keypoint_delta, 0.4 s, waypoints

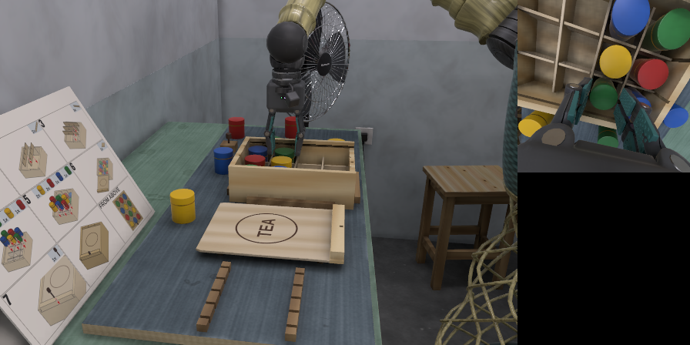R 58 373 1074, -1 100 0, -99 -1 16, 50. Base. Camera 469, 0 38 92, 100 1 0

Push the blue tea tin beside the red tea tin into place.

R476469504509499499496500501 B500500500
